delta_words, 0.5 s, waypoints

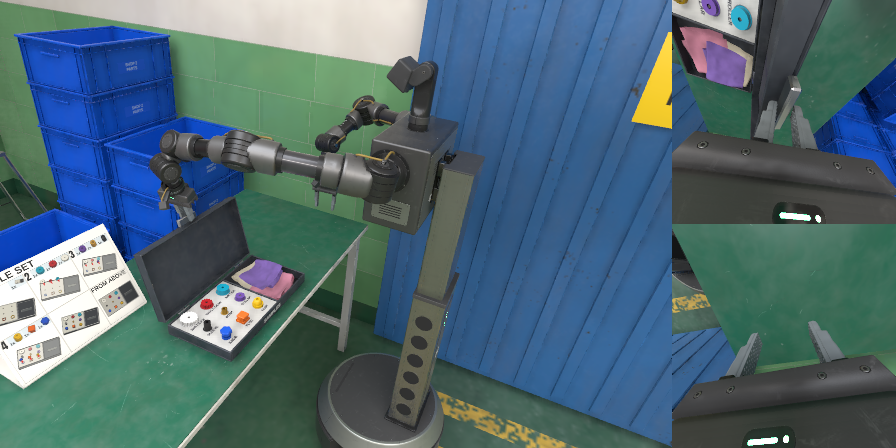R 24 918 1761, 0 100 0, -93 0 36, 66. L -437 755 1303, 14 94 30, -94 3 34, 21. Base. Camera 1845, 4 50 87, 100 -8 0

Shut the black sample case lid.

R right 0 L right 11 up 2 near 6 tipaway 1 cw 1 B500500500
